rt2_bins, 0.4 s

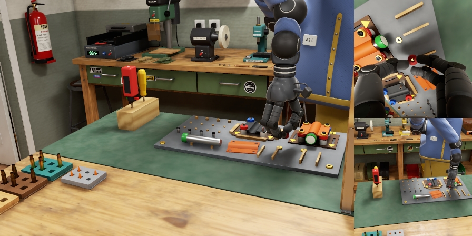R 619 164 66, 0 0 -100, 100 -7 0, 8, tips 0 -20 159, 15 16 161, -15 5 159. Camera 1516 794 515, -59 -74 -34, -77 64 -6

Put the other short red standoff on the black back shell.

0 102 62 128 128 128 85 255 128 128 128 128 128 128 128 128 128
